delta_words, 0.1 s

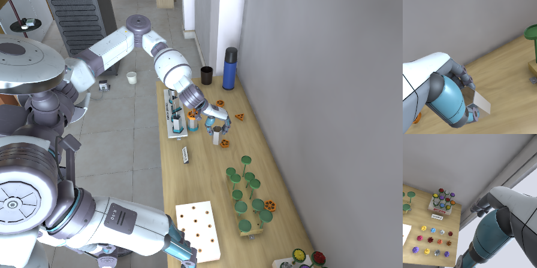R -93 485 177, 0 100 0, 99 0 -12, 119, tips 21 -14 152, 30 130 154, 6 130 155. L 81 926 907, 1 100 -1, -96 1 -28, 38, tips 21 -29 153, 34 -88 154, 9 -88 154. Base. Camera 1931, 0 72 69, 100 0 0

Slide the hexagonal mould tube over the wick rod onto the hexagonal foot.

R left 1 up 1 tipaway 0t500500500i500500500 L left 35 up 18 away 38 cw 1 close 15t503473493i499513497m499512496 B500500500
